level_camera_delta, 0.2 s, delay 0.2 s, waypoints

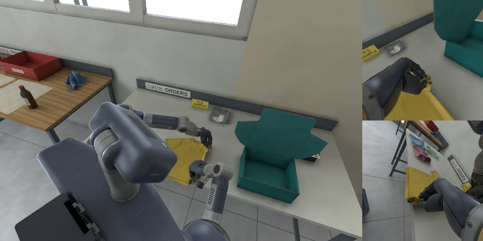R 97 866 537, -8 99 9, -67 -12 73, 0, tips 15 39 125, 22 52 126, 3 49 126, -12 47 122, -28 49 109. L 187 818 713, 33 90 -28, -65 0 -76, 2, tips 15 -40 122, 21 -57 125, 4 -57 124, -13 -54 121, -28 -56 109. Base. Camera 923, 2 66 75, 100 -4 0

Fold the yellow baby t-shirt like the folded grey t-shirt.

R496500502494497495501t501513496i499492497m501496498r500501500l501501500 L478496510492489491499t501497500i500501499m500500500r500500500l500500500 B500500499
